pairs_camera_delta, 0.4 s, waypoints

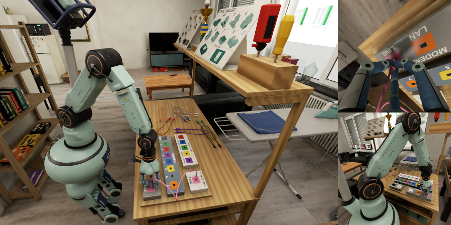R -89 348 772, 1 93 36, 83 -21 52, 5, tips 0 -12 145, 6 4 144, -11 7 144. Base. Camera 1580, 0 -87 -50

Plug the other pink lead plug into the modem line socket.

position x=+0 y=+1 z=+7 rotation rx=+0.1 ry=+0.0 rz=+0.0 grip=+4 thumb thumb_x=-1 thumb_y=+22 thumb_z=-14 index index_x=-15 index_y=-10 index_z=-12 middle middle_x=+25 middle_y=-19 middle_z=-23 | base forward=+0 left=+0 turn_left=+0.0
